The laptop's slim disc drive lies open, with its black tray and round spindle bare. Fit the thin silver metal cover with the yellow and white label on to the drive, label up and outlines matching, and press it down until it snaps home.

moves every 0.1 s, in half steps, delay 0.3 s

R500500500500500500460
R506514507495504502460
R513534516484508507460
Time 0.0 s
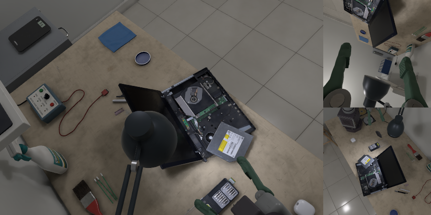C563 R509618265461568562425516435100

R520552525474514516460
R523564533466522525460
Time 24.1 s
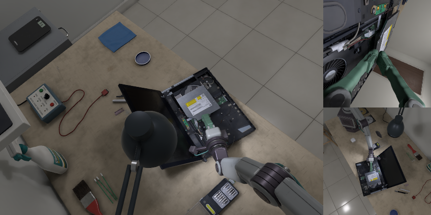C563 R507702336481537591492407536000

hold
R497500507
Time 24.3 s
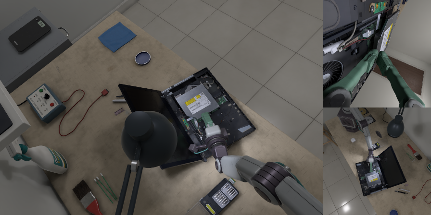C563 R508702337481537591492407536000

R494498515
R493498517
R495500513
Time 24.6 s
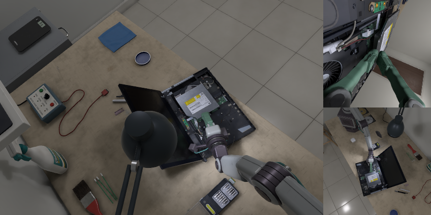C563 R507702338481537591492407536000

R497500507
R499496504497500501500
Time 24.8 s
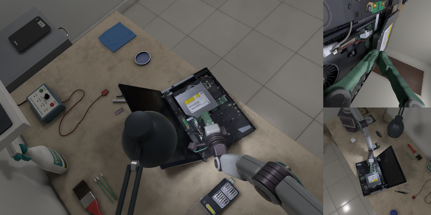C563 R506702340481537591492407536000

R500482500496498500500
R499468502490494498500
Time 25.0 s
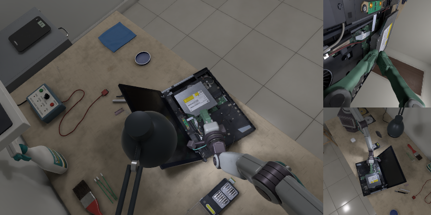C563 R506702341481537591492407536000

R487474527484492496500
R477488553481490494500
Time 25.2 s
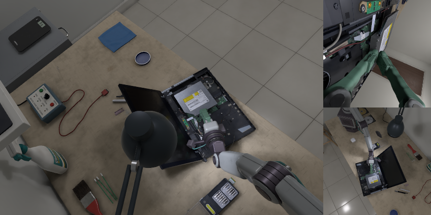C563 R506701341481538590492408537000

R476498555483492495500
R478504545486494497500
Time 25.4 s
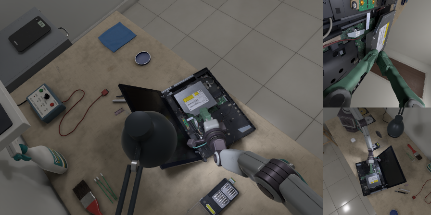C563 R505697343479544587489410543000

R481510538488494497500
R484514528492494499500
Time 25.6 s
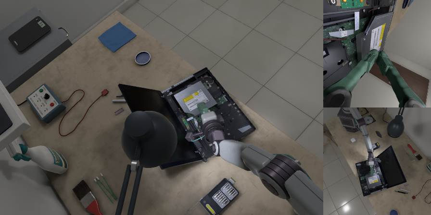C563 R503697350477550583486414548000

R488518514496496500500
R494520504498498499500
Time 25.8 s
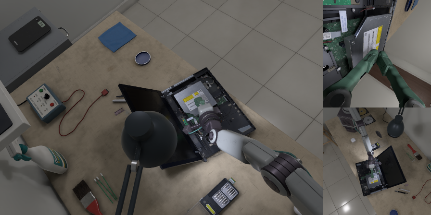C563 R501698353477553581485415551000

R500520500
R501518498
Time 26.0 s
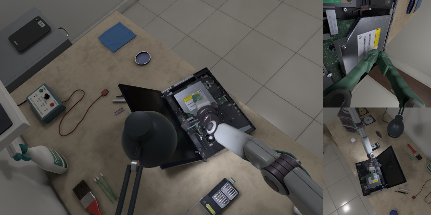C563 R499700355475556579483417553000

R502520494
R502520494
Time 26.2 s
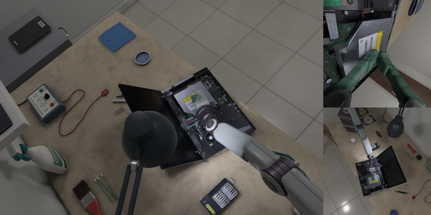C563 R499701356475556579483417553000

hold
hold
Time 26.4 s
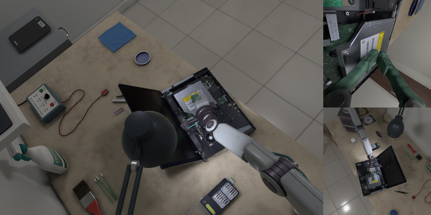C563 R499701356475555579483417553000

hold
R501512496
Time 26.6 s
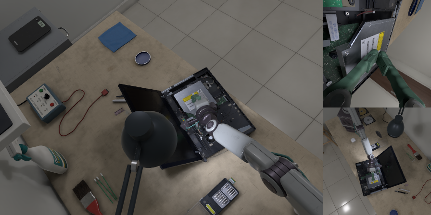C563 R499701356475555580483417553000

R501506496
R502502494
R505498493
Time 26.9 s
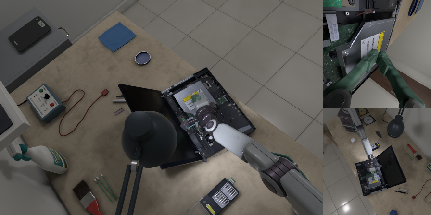C563 R499701356475555579483417553000

R506484491
R504466489
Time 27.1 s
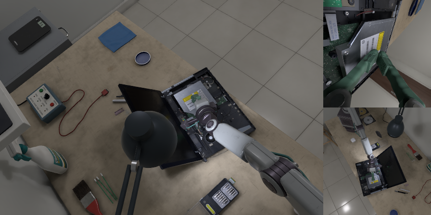C563 R499701356475556579483417553000

R509464473
R514472454
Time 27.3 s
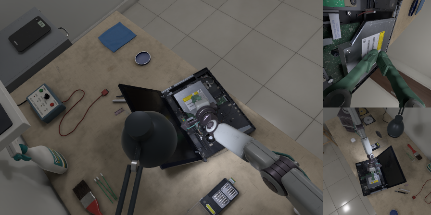C563 R500698354475556579483417553000

R513478451
R511482461
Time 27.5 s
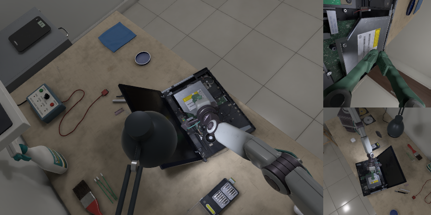C563 R501695352475556579483417553000

R508490480
hold
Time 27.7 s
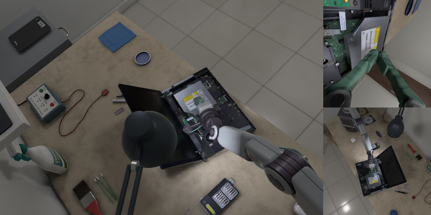C563 R502693347475556579483417553000

hold
hold
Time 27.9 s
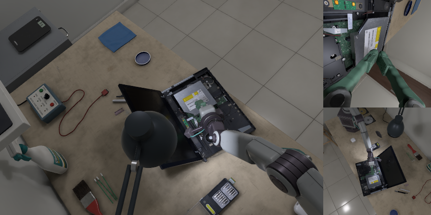C563 R503692344475556579483417553000

R501476498496500499540
R501450496493500497540
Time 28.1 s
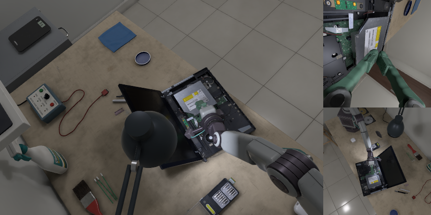C563 R503692344475556579483417553000

R508426486487500495540
R517420473483500495540
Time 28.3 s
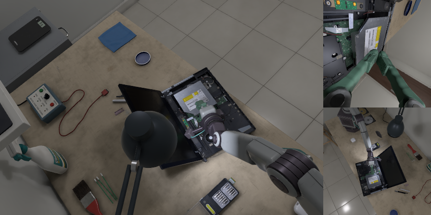C563 R503688344475558578482418555006

R519430469486500497540
R517452474491500496540
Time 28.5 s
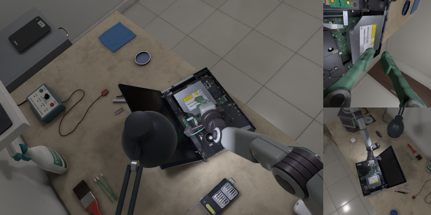C563 R504682342476561576481421558034

R508476486494500498531
hold
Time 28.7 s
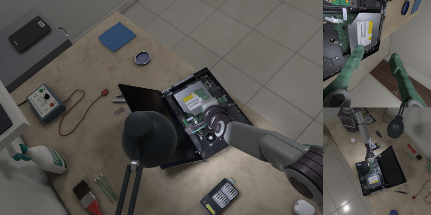C563 R506673338477566572480425563079

hold
hold
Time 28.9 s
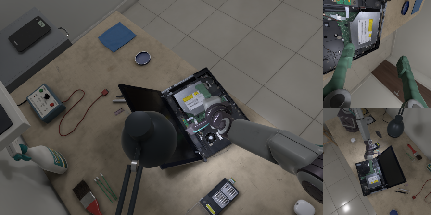C563 R507671337477567571479426564100

hold
hold
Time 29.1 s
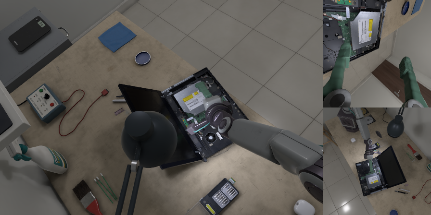C563 R507671337477567571480426564100

hold
hold
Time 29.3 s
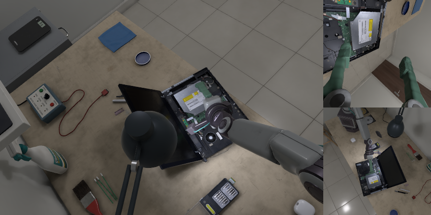C563 R507671337477567571480426564100

hold
hold
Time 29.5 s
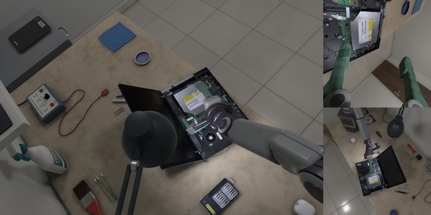C563 R507671337477567571480426564100

hold
hold
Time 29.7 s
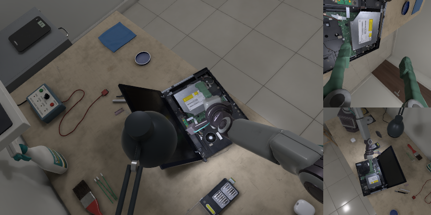C563 R507671337477567571480426564100

done
